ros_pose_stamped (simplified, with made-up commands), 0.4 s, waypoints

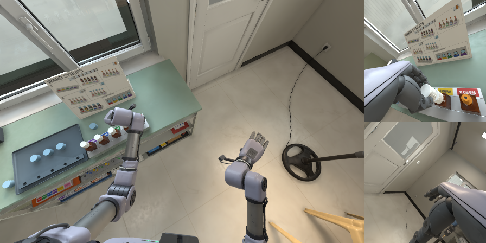R 390 -304 245, 37 -39 -84, 75 -42 52, 96, tips 15 -12 123, 26 105 124, 5 106 125, -16 106 122, -40 102 103. L 467 377 186, 0 1 -100, -34 -94 -1, 26, tips 15 -27 124, 22 -68 125, 5 -68 125, -12 -43 56, -28 -40 51. Base. Camera 216 5 916, 36 4 -93, 10 -99 0
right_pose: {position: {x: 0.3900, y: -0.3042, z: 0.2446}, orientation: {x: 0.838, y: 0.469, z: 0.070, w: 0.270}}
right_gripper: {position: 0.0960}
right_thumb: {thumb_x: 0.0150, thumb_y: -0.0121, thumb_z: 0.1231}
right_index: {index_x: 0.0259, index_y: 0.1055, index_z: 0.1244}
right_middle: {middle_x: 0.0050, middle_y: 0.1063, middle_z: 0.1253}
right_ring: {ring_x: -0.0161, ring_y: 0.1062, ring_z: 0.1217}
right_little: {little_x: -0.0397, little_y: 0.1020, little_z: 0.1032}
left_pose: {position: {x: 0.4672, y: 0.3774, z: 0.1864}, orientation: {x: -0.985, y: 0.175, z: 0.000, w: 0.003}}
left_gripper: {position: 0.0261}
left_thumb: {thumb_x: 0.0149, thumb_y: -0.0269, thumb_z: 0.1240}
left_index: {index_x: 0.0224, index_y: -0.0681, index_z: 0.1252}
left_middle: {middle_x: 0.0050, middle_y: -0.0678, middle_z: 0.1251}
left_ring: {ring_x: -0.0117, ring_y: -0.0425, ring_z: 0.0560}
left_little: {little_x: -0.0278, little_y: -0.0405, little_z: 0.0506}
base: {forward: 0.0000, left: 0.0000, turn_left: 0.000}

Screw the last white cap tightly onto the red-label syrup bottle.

right_pose: {position: {x: 0.3898, y: -0.3039, z: 0.2444}, orientation: {x: 0.838, y: 0.469, z: 0.070, w: 0.268}}
right_thumb: {thumb_x: 0.0150, thumb_y: -0.0120, thumb_z: 0.1231}
right_index: {index_x: 0.0259, index_y: 0.1054, index_z: 0.1244}
right_ring: {ring_x: -0.0161, ring_y: 0.1062, ring_z: 0.1218}
left_pose: {position: {x: 0.4826, y: 0.3181, z: 0.1828}, orientation: {x: -0.990, y: 0.138, z: 0.000, w: 0.001}}
left_gripper: {position: 0.0111}
left_thumb: {thumb_x: 0.0162, thumb_y: -0.0432, thumb_z: 0.1193}
left_index: {index_x: 0.0215, index_y: -0.0591, index_z: 0.1233}
left_middle: {middle_x: 0.0050, middle_y: -0.0587, middle_z: 0.1222}
left_ring: {ring_x: -0.0116, ring_y: -0.0426, ring_z: 0.0559}
left_little: {little_x: -0.0274, little_y: -0.0398, little_z: 0.0513}
base: {forward: -0.0001, left: 0.0002, turn_left: 0.000}
